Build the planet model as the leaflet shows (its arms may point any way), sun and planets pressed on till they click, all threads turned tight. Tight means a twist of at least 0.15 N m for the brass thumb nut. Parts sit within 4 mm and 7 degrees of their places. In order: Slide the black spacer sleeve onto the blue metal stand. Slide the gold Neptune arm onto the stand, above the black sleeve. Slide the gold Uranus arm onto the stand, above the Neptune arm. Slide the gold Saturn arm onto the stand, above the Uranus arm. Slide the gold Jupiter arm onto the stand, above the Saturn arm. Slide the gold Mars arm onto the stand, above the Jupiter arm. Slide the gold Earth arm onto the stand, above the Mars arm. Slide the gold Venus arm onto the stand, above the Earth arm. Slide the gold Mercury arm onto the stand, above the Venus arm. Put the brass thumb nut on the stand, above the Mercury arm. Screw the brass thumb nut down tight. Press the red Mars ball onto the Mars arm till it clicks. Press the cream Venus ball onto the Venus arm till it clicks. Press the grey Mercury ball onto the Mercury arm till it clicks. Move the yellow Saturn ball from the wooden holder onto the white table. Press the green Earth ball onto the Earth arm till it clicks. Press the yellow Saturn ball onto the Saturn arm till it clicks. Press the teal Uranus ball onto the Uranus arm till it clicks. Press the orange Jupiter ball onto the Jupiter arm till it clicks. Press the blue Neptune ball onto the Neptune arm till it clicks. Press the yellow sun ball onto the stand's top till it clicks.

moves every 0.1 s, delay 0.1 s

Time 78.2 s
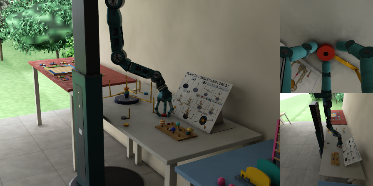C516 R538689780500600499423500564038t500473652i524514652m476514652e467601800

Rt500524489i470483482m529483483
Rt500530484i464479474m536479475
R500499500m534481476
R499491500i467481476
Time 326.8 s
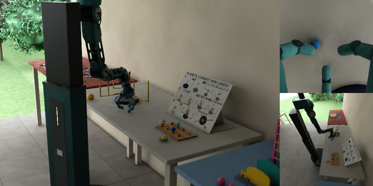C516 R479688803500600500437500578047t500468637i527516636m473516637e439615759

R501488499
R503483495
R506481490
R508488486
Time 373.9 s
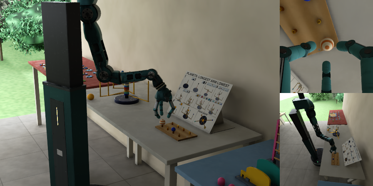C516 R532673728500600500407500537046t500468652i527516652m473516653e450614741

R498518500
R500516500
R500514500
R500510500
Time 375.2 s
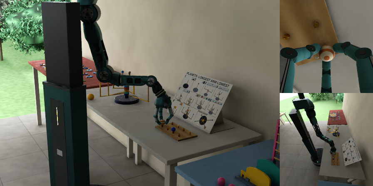C516 R532681727500600499407500536030t500477652i520512652m480511652e450614741

Rt500521490i475485485m526485484
Rt500519491m525486485
R500496500
R500488500
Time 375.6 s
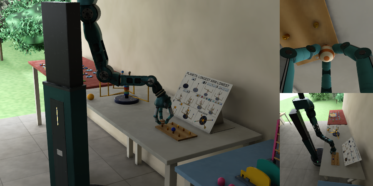C516 R532681728500600499407500536025t500479651i518511651m482510651e450614741

R499478504501499500500
R496469511
R491466521500498500500
R486469534500497500500
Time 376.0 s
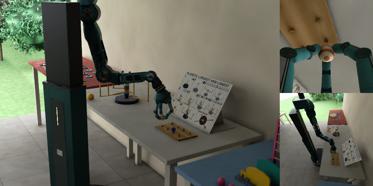C516 R531671731501600500406500535025t500479651i518511651m482510651e447615742

R482475543500497501500
R480479546500496501500
R480482547500496501500
R481482547501496500500
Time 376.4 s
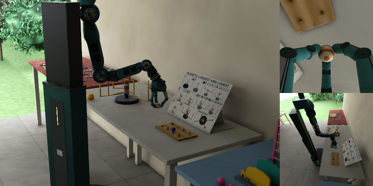C516 R523660749500600499405501530025t500479651i518511651m482510651e442616745

R480482547501495500500
R480482547500494501500
R480482548500494501500
R481481548501495501500
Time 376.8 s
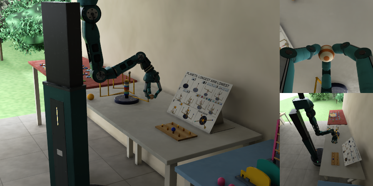C516 R515652769501600499403501523025t500479651i518511651m482510651e441616748

R481481547501495501500
R481481548500495501500
R480481548500494501500
R480482547501494501500
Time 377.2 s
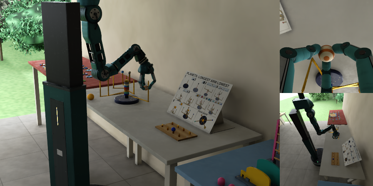C516 R507644789501600499401501516025t500479651i518511651m482510651e444615755

R481482547501495500500
R481481547500496500500
R480481547500496501500
R480482547501496501500
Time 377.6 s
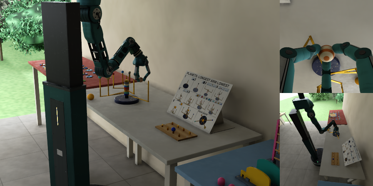C516 R499636810501600500400501508025t500479651i518511651m482510651e448611767

R481485545500496501500
R482490542500497501500
R485497534500497500500
R490505522
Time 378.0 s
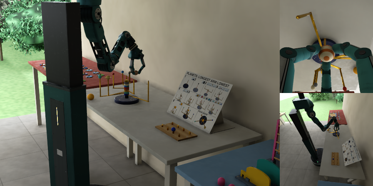C516 R491631829500600499400500503025t500479651i518511651m482510651e448606779

R495508512501499500500
R499505504
R500502500
hold
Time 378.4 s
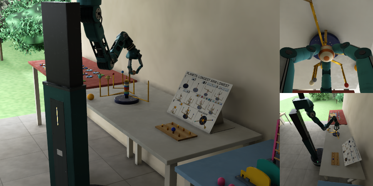C516 R489633833500600500400500502025t500479651i518511651m482510651e448606780

R500500500
R501503500
R502511500
R502516500500500501500
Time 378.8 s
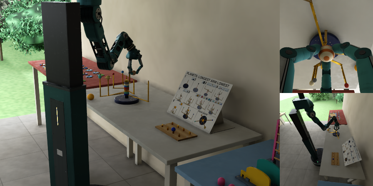C516 R489634833500600500400500502025t500479651i518511651m482510651e448606780

R501514500
R500511500
R500509500
R500507500
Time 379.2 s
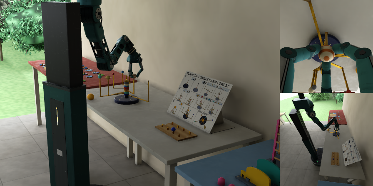C516 R490640833499600500400499502025t500479651i518511651m482510651e447607778

R500503500
hold
hold
hold
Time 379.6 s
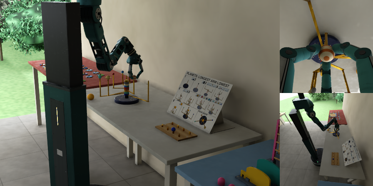C516 R490641833500600500400500502025t500479651i518511651m482510651e447607778

R500501500
R500502500
R500505500
R500508500
R500510500
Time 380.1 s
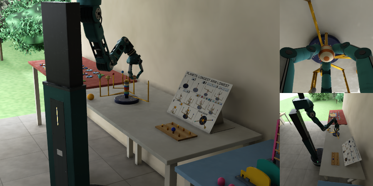C516 R490642833500600500400500502025t500479651i518511651m482510651e447607778

R500512500
hold
hold
R502501502500500500500
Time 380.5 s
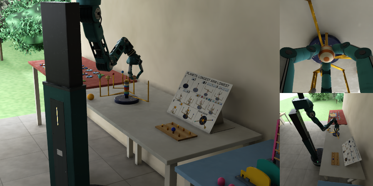C516 R490642833500600501400500502025t500480651i518511650m482510651e447607778

hold
hold
hold
R501500500500500500500
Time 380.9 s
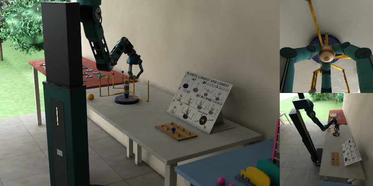C516 R490642834500600501400500502025t500479651i518511651m482510651e447608778

hold
hold
hold
R500500500
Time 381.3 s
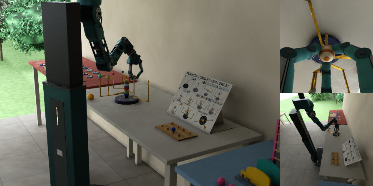C516 R490642834500600500400500502025t500479651i518511651m482510651e447608778

hold
hold
hold
hold
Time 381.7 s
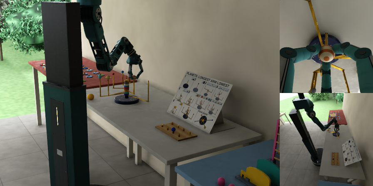C516 R490642833500600500400500502025t500479651i518511651m482510651e447608777

Rt500511496i486492494m514492493
Rt500501500i498499500m502499500
Rt500499500i501500500m499500500
Rt500499500i501501500m499501500
Rt500498499i501501499m499501499
Rt500498499i502501499m498501499
Rt500497500i502501500m498501500
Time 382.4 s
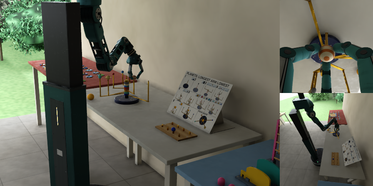C516 R490642834500600500400500502032t500476651i521512651m479512651e447608777

Rt500498500i502501500m498501500
R500496499t500498501i502501501m497502501
R500489499t500498501i502501501
R501479499t500497501i502501501m497502501
R502468497500501500500i502501501
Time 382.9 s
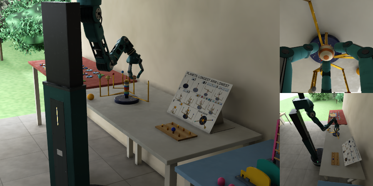C516 R490640833500600500400500502037t500473652i523513652m477513652e447607778

R506470486499502501500
R514484470499502501500
R519499457500503500500
R521508452500504500500
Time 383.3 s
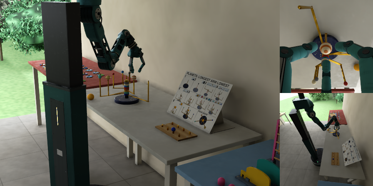C516 R492629827500600500400500504041t500471652i525514652m475514652e450607778

R521512453500505500500
R521514454499506500500
R521515455499506500500
R521516454499506500500
